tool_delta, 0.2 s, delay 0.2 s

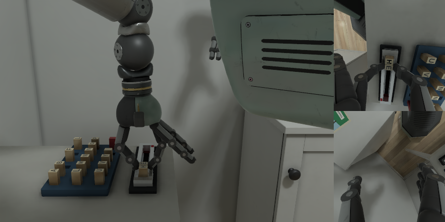R 203 80 961, 0 100 0, -62 0 -79, 126, tips 0 -75 145, 23 74 147, 0 74 147, -23 74 147. L -49 276 570, 6 100 -5, -100 6 -3, 14, tips 0 16 145, 23 -102 130, 0 -16 147, -23 -103 129. Base. Camera 325, 0 27 96, 100 -1 0

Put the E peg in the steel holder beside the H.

R500500500 L500500500500500500502t500501500i500499499m500499500r500500500 B500500500
